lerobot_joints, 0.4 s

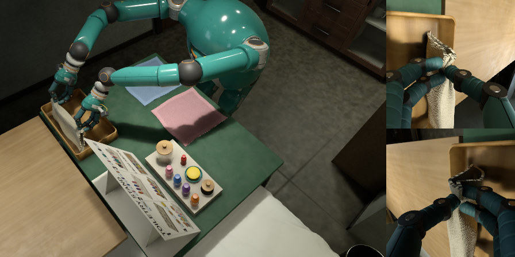R joints 104 59 -64 77 -124 62 49, 778 -228 115, 69 -1 -72, -72 1 -69, 0, tips 0 4 143, 12 20 145, -12 19 145. L joints 131 24 -102 53 -106 54 69, 773 -36 117, 70 -1 -72, 72 -1 70, 0, tips 0 1 144, 12 -17 144, -12 -14 146. Torso joints 356. Base. Camera 942 719 1057, -43 -40 -81, -73 68 5
{"right_j1.pos": 104.2, "right_j2.pos": 58.8, "right_j3.pos": -64.1, "right_j4.pos": 76.5, "right_j5.pos": -123.9, "right_j6.pos": 62.2, "right_j7.pos": 48.9, "right_grip.pos": 0, "right_thumb_x.pos": 0.0, "right_thumb_y.pos": 3.7, "right_thumb_z.pos": 142.7, "right_index_x.pos": 11.5, "right_index_y.pos": 19.6, "right_index_z.pos": 145.4, "right_middle_x.pos": -11.5, "right_middle_y.pos": 18.8, "right_middle_z.pos": 145.4, "left_j1.pos": 130.6, "left_j2.pos": 24.0, "left_j3.pos": -101.6, "left_j4.pos": 52.9, "left_j5.pos": -106.3, "left_j6.pos": 54.4, "left_j7.pos": 68.8, "left_grip.pos": 0, "left_thumb_x.pos": 0.0, "left_thumb_y.pos": 0.8, "left_thumb_z.pos": 143.8, "left_index_x.pos": 11.5, "left_index_y.pos": -17.4, "left_index_z.pos": 144.3, "left_middle_x.pos": -11.5, "left_middle_y.pos": -14.0, "left_middle_z.pos": 145.9, "t1.pos": 356.3, "forward.pos": 0.0, "left.pos": 0.0, "turn_left.pos": 0.0}

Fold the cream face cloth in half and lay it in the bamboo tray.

{"right_j1.pos": 102.5, "right_j2.pos": 61.0, "right_j3.pos": -64.0, "right_j4.pos": 81.7, "right_j5.pos": -124.1, "right_j6.pos": 63.7, "right_j7.pos": 51.5, "right_grip.pos": 0, "right_thumb_x.pos": 0.0, "right_thumb_y.pos": 18.6, "right_thumb_z.pos": 133.0, "right_index_x.pos": 11.5, "right_index_y.pos": 8.1, "right_index_z.pos": 141.4, "right_middle_x.pos": -11.5, "right_middle_y.pos": 5.3, "right_middle_z.pos": 140.7, "left_j1.pos": 131.6, "left_j2.pos": 25.4, "left_j3.pos": -103.9, "left_j4.pos": 58.1, "left_j5.pos": -105.8, "left_j6.pos": 54.6, "left_j7.pos": 72.6, "left_grip.pos": 0, "left_thumb_x.pos": 0.0, "left_thumb_y.pos": -15.3, "left_thumb_z.pos": 133.5, "left_index_x.pos": 11.5, "left_index_y.pos": -9.2, "left_index_z.pos": 141.0, "left_middle_x.pos": -11.5, "left_middle_y.pos": 3.0, "left_middle_z.pos": 139.0, "t1.pos": 356.3, "forward.pos": 0.0, "left.pos": 0.0, "turn_left.pos": 0.0}
